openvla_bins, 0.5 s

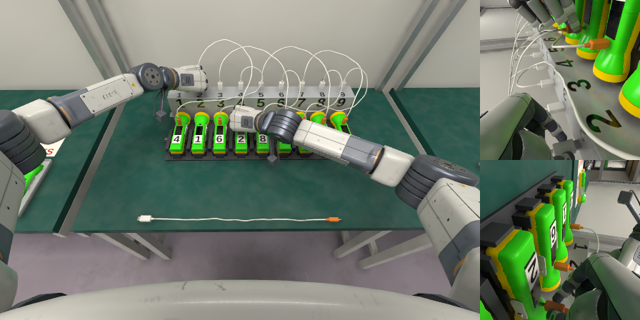R 3 -136 738, -3 -33 94, -100 -1 -4, 1, tips 15 35 124, 16 58 126, 7 45 63, -10 43 56, -22 42 51. L -140 -261 755, 1 -32 95, -100 1 2, 5, tips 16 -32 124, 16 -59 125, 6 -45 62, -10 -43 56, -22 -42 51. Base. Head 0 55. Camera 605, 0 -57 -82

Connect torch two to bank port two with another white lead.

129 130 131 126 126 132 0 128 130 127 128 126 127 128 128 128 128 128 128 128 128 128 128 130 129 134 129 127 0 129 123 126 129 133 125 128 128 128 128 128 128 128 128 128 128 128 128 128 128
